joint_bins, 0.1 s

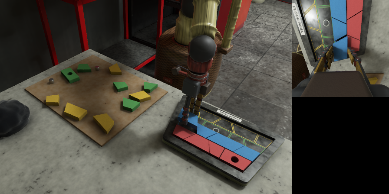R joints -33 18 30 87 0 44 -60, 524 322 81, 0 0 -100, 100 5 0, 50. Torso joints 107. Base. Camera 1138 609 709, -60 -49 -64, -65 76 2

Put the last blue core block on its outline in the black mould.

128 128 128 128 128 127 128 86 128 128 128 128
